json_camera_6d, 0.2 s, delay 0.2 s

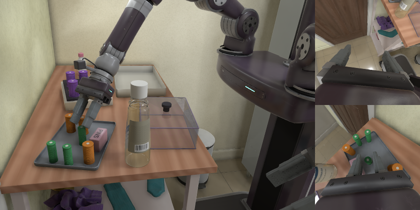R -215 45 720, -35 90 -25, -89 -24 38, 33. L 207 151 428, -72 58 39, 26 -31 92, 94. Camera 440, 5 -90 -43
{"right": {"position": [-0.215, 0.045, 0.720], "rotation": [-0.286, -0.359, -0.888, -0.891, -0.241, 0.384], "gripper": 0.033}, "left": {"position": [0.207, 0.151, 0.428], "rotation": [-0.650, -0.756, -0.072, 0.255, -0.306, 0.917], "gripper": 0.094}}

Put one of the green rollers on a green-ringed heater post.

{"right": {"position": [-0.215, 0.064, 0.729], "rotation": [-0.287, -0.359, -0.888, -0.891, -0.241, 0.385], "gripper": 0.033}, "left": {"position": [0.207, 0.151, 0.428], "rotation": [-0.650, -0.757, -0.071, 0.255, -0.305, 0.918], "gripper": 0.094}}
